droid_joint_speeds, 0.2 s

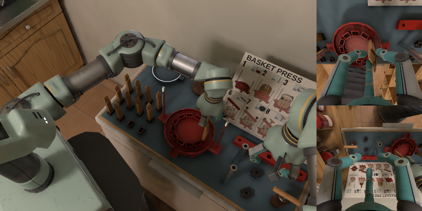R joints 121 46 -97 91 -117 132 102, 488 -286 363, 0 0 -100, 23 97 0, 44, tips 0 -30 146, 26 15 146, -26 15 147. L joints 97 3 -97 72 -115 104 -8, 541 -41 170, 0 0 -100, 72 -69 0, 22, tips 0 27 146, 13 -8 147, -13 -7 146. Torso joints 409. Base. Camera 141 -289 990, 31 42 -85, 78 -63 -3

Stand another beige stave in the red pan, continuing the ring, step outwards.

[0.00, 0.00, 0.00, 0.00, 0.00, 0.00, 0.00, 0.69, 0.000, 0.000, 0.000, 0.000, 0.000, 0.000, 0.000, 0.000, 0.000, 0.17, 0.04, 0.03, 0.05, 0.09, 0.13, -0.07, 0.84, 0.000, 0.000, 0.000, 0.000, 0.000, 0.000, 0.000, 0.000, 0.000, 0.000, 0.000, 0.000, 0.00]
